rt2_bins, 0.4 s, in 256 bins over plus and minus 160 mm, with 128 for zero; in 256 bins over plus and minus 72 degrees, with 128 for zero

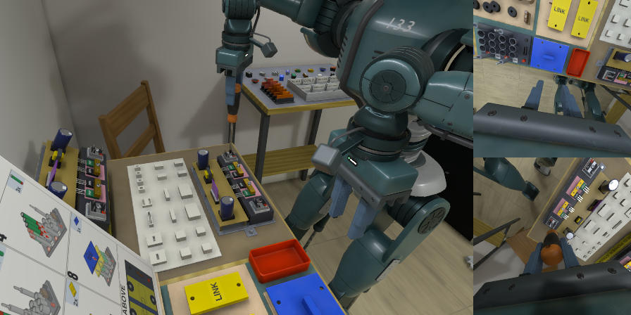R 344 -162 220, 0 -1 -100, 67 74 0, 32. L 328 275 216, 0 0 -100, 0 -100 0, 34. Base. Camera 609 520 534, -32 -76 -56, -94 35 6

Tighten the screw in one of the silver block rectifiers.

0 128 128 131 128 128 179 209 128 128 128 128 128 128 175 128 128 128
